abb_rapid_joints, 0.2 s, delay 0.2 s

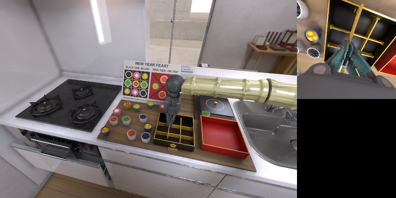R joints 98 36 80 112 97 83 81, 650 -44 106, -6 0 -100, -10 -100 0, 3. Torso joints 641. Base. Camera 136 10 652, 78 10 -61, 13 -99 0
MoveAbsJ [98.2,35.8,80.0,112.3,97.4,83.4,81.0], vmax, fine, tool0;
g_MoveTo 3.0;
Set_torso [640.9];
Set_base [0.0,0.0,0.0];

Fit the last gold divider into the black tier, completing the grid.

MoveAbsJ [98.0,35.6,79.9,112.0,97.5,83.3,80.9], vmax, fine, tool0;
g_MoveTo 0.0;
Set_base [0.1,0.0,0.0];
